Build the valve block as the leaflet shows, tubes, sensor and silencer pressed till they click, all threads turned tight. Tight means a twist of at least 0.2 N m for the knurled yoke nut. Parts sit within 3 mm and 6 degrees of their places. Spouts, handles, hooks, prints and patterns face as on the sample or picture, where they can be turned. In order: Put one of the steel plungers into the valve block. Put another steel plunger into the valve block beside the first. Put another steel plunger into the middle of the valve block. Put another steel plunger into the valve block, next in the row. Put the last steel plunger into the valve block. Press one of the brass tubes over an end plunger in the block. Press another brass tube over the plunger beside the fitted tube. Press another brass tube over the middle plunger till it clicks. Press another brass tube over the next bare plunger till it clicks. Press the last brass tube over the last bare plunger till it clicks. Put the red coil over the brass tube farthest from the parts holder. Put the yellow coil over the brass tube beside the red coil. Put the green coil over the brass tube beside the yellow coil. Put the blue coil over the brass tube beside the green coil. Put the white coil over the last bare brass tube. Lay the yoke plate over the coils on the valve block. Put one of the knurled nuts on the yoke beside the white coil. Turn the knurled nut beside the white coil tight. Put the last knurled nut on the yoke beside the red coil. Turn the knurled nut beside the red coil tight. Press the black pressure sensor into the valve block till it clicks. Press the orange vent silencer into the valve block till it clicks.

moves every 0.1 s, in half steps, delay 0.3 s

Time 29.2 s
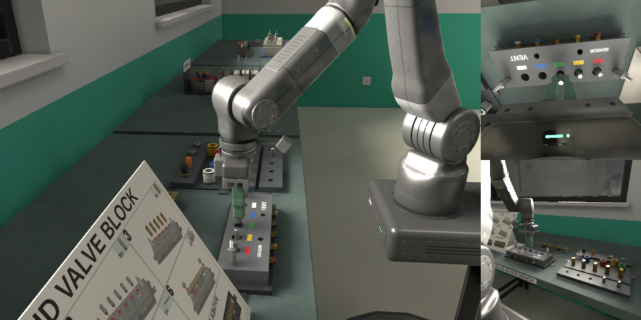C523 R498604431500600500489500401011e561479444

R501498502
hold
R501498502
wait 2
R501506502
R502514500
R502516500
R502514500
R501512502
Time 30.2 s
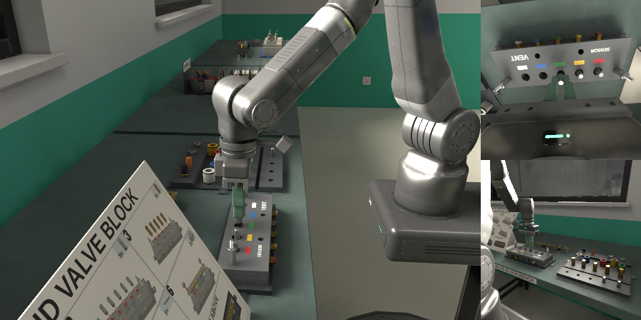C523 R498605431500600500489500401011e560479444

R501510502
R502506500
hold
hold
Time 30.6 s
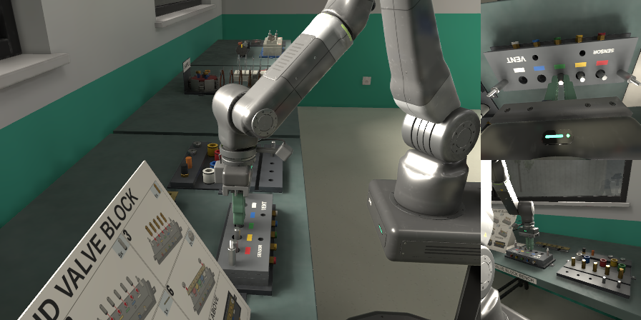C523 R497608431500600500489500401011e558481443

R504500501500500500513
hold
hold
hold
hold
